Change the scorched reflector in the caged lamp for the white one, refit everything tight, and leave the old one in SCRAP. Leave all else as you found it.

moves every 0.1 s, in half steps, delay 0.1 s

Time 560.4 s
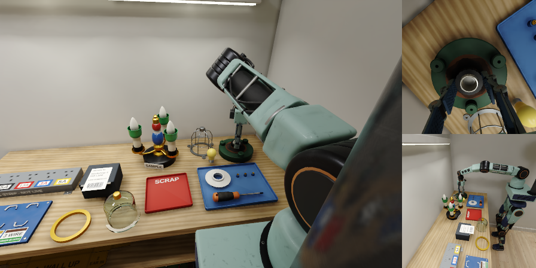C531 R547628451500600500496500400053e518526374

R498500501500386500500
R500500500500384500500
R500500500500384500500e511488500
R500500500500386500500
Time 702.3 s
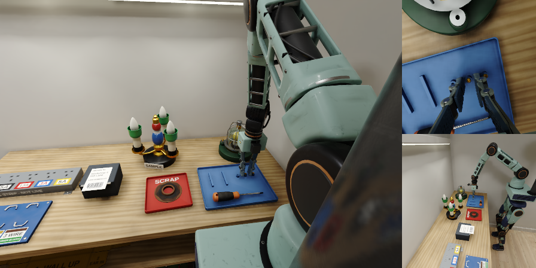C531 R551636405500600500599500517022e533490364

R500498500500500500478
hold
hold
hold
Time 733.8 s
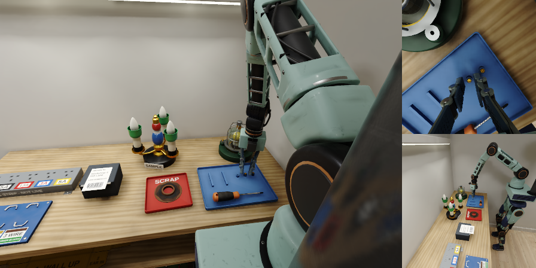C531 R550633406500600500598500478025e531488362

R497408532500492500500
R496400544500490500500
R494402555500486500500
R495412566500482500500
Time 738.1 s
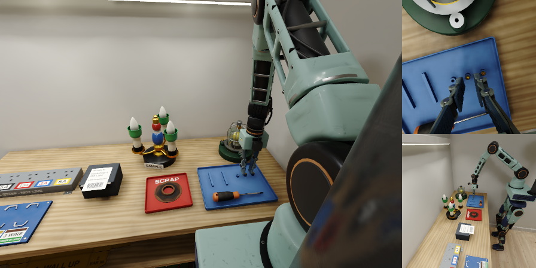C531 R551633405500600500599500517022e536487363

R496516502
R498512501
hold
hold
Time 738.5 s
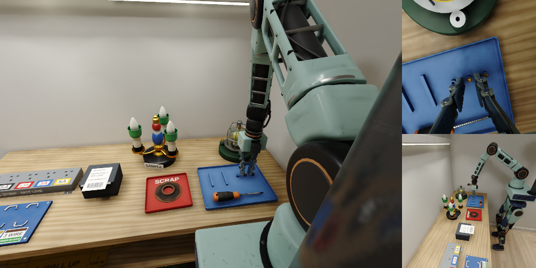C531 R550636405500600500599500517022e536490364

R500500500500500500478
hold
hold
hold
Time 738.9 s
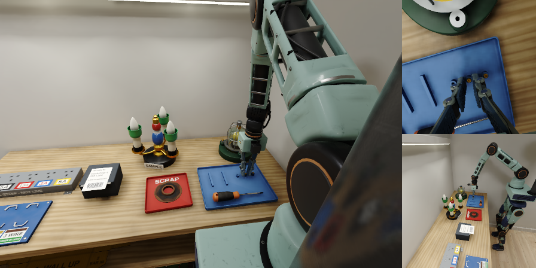C531 R551636405500600500599500517008e536490364

hold
hold
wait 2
R500494500
R500486500
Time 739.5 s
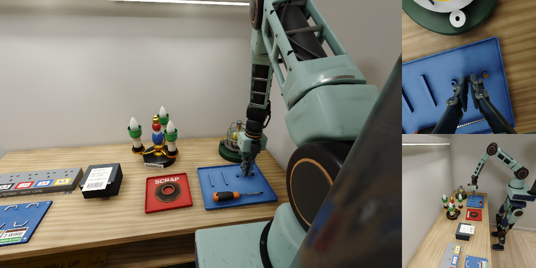C531 R550636405500600500599500517007e536489364

R500480500
R500478500
R500478500e488486488
R500480500
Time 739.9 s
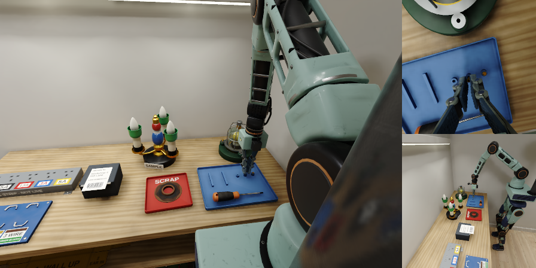C531 R551632405500600500599500517007e535486362

R500486500
R500492500
hold
hold
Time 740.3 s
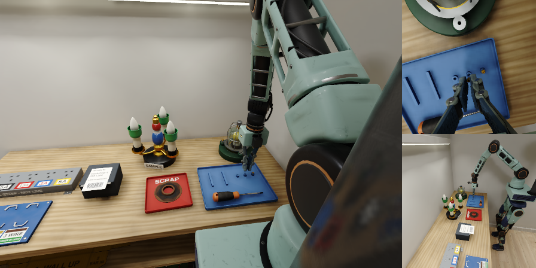C531 R551629405500600500599500517007e534485361

hold
R500494511
R500486524
R499472547
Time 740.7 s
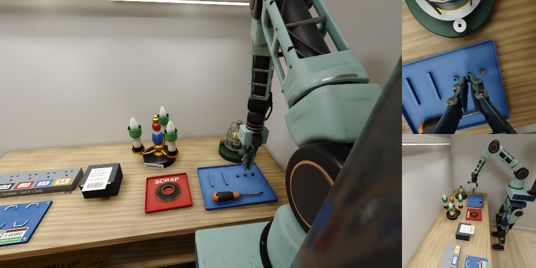C531 R550628408500600500599500517007e534485361

R497460565
R497452580
R497450585
R498460573
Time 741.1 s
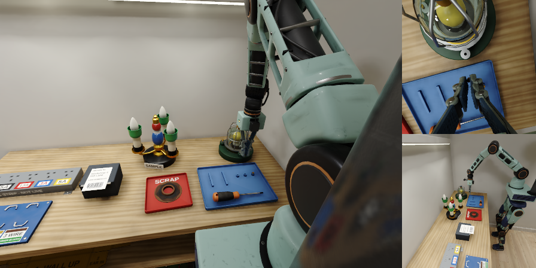C531 R550619422500600500599500517007e532487362

R498476554
R501494535
R499510518
R500512509
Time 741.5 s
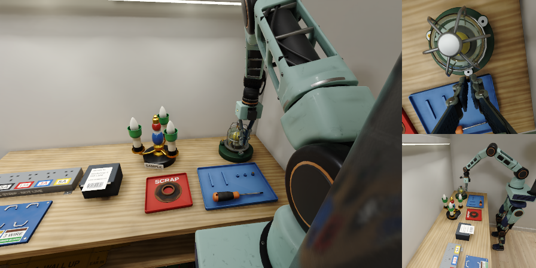C531 R550616432500600500599500517007e532491365

R499508503
hold
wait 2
R500502500
R499506498
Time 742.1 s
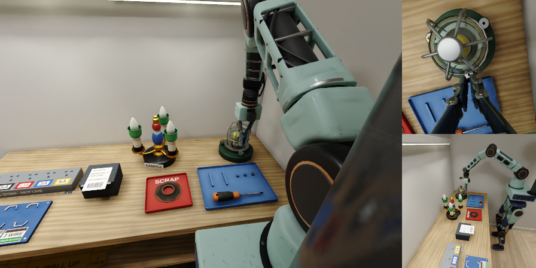C531 R549617433500600500599500517007e532493366

R499510498
R498512496
R498512496
R499512498
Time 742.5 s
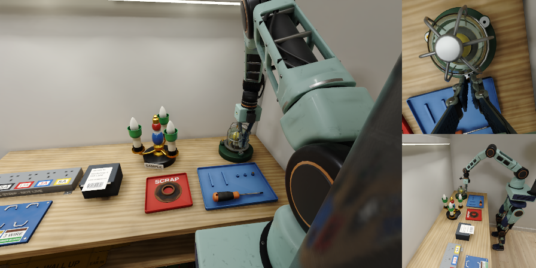C531 R549619433500600500599500517007e532494366

R500510500
R501510502
R500512500
R500512500
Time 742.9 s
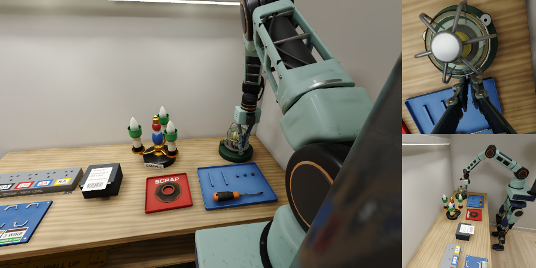C531 R549621433500600500598500517007e532495367

R500512500
R500510500
R500508500
R502508499
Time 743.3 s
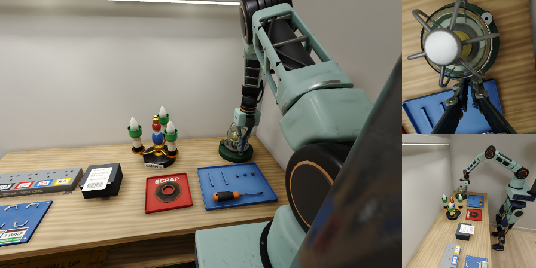C531 R549624433500600500598500517007e532496368

R500508500
R501508502
R501506502
R500504500
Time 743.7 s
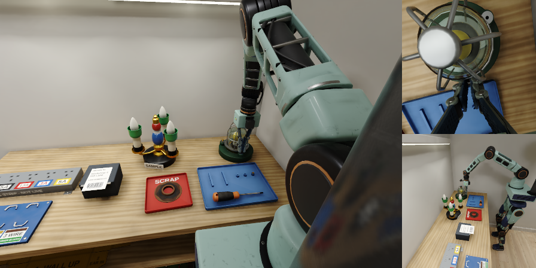C531 R549625433500600500598500517007e533498368

R500498500
hold
hold
hold
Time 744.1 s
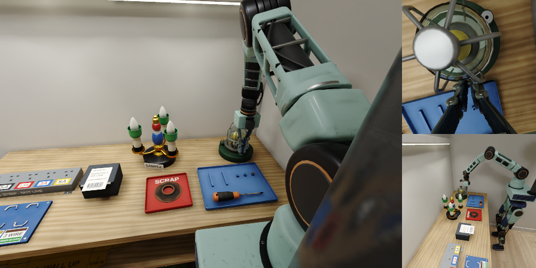C531 R549626433500600500599500517007e533498368

hold
hold
R500504500
R500504500500502500500
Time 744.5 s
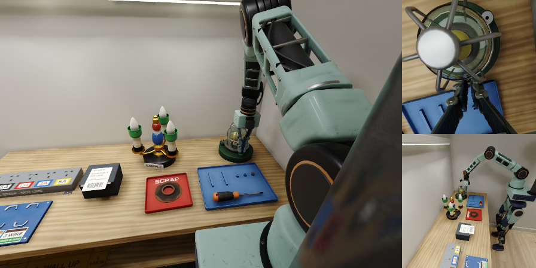C531 R549626433500600500598500517007e533498368

R500504500499514498500
R500502500499528498500
R500500500500534500500
R499500498500534500500
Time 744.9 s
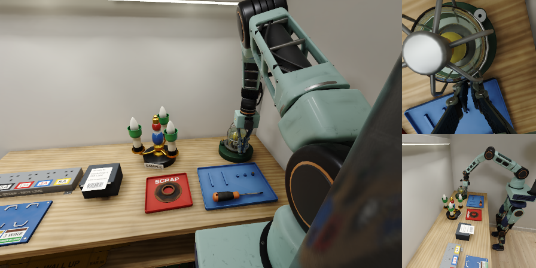C531 R549626433500600500600500500007e531499368

R498500501500534500500
R498500501500532500500
R498496501500520500500
R500492500
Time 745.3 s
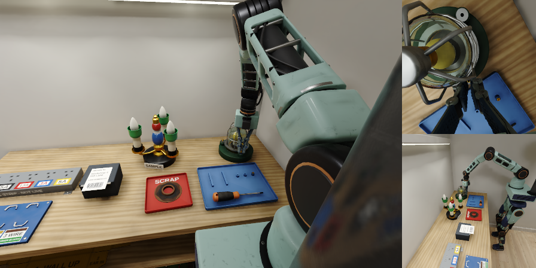C531 R549626433500600500598500479007e529499368

R500490500
hold
hold
R499498498
hold
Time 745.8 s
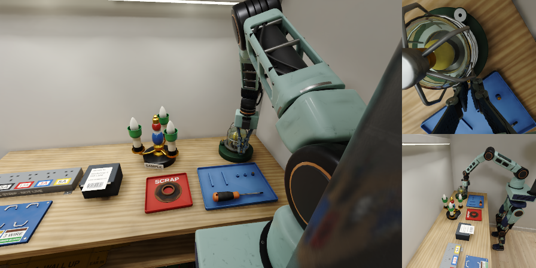C531 R549626433500600500598499478007e529499368

hold
hold
R500500500
hold
hold
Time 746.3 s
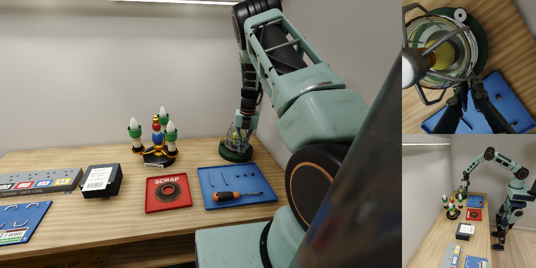C531 R549626433500600500598500478007e529499368

hold
R500500500500500500514
hold
hold
hold
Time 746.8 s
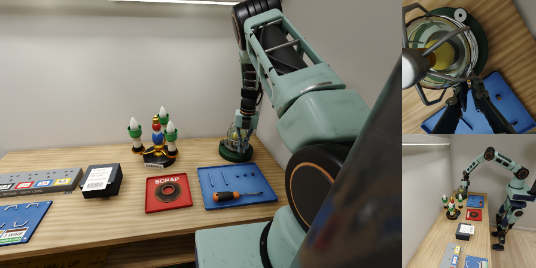C531 R549626433500600500598500478019e529499368

R500496500
R500482500
R499468498500498500500
R502468495500488500500
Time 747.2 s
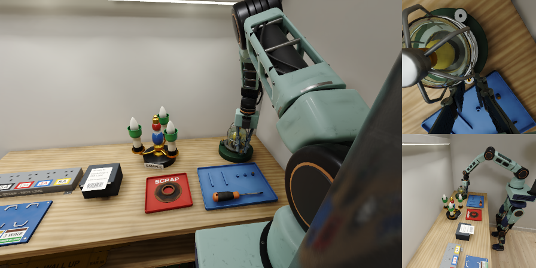C531 R549623433500600500598500478022e529497367

R505476491500474500500
R507492486500454500500
R508504479500436500500
R511510475500426500500
